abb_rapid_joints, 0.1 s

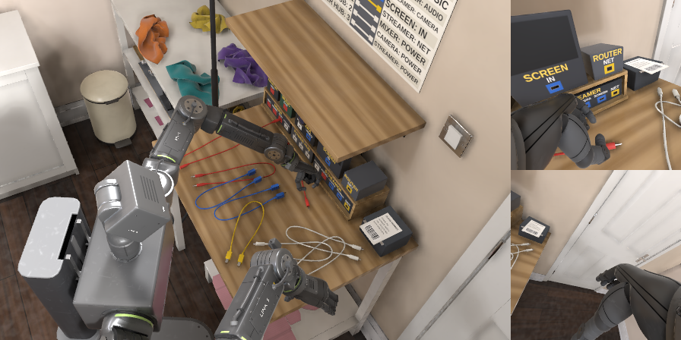R joints 143 30 -117 115 96 -67 81, 470 -63 339, 0 0 -100, 100 0 0, 81, tips 13 -10 103, 18 89 104, 3 90 105, -11 90 102, -24 88 86. L joints 81 85 -102 94 88 -25 45, 522 448 69, 17 -47 -87, -91 -42 4, 12, tips 15 -23 90, 14 -57 92, 5 -37 62, -8 -34 55, -18 -33 50. Torso joints 663. Base. Camera 316 -531 1395, 1 62 -78, 100 3 4
T_ROB_R: MoveAbsJ [143.5,29.6,-116.9,114.8,95.8,-67.4,80.7], vmax, fine, tool0;
T_ROB_R: g_MoveTo 80.6;
T_ROB_R: Set_thumb [12.6,-10.4,103.3];
T_ROB_R: Set_index [17.7,89.0,104.3];
T_ROB_R: Set_middle [3.3,89.6,105.3];
T_ROB_R: Set_ring [-10.5,89.9,102.2];
T_ROB_R: Set_little [-23.7,87.8,85.8];
T_ROB_L: MoveAbsJ [81.1,84.8,-102.5,93.8,88.2,-24.7,44.6], vmax, fine, tool0;
T_ROB_L: g_MoveTo 11.6;
T_ROB_L: Set_thumb [14.8,-22.6,90.5];
T_ROB_L: Set_index [14.4,-56.8,91.8];
T_ROB_L: Set_middle [5.5,-36.8,62.3];
T_ROB_L: Set_ring [-8.5,-34.0,55.2];
T_ROB_L: Set_little [-18.0,-32.6,49.7];
Set_torso [663.0];
Set_base [0.0,0.0,0.0];

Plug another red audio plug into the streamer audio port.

T_ROB_L: MoveAbsJ [75.0,81.9,-100.1,86.6,118.4,-22.1,6.5], vmax, fine, tool0;
T_ROB_L: g_MoveTo 11.7;
T_ROB_L: Set_thumb [14.8,-22.9,90.5];
T_ROB_L: Set_middle [5.5,-36.8,62.4];
T_ROB_L: Set_little [-17.9,-32.7,49.5];
Set_base [-0.1,0.1,0.0];
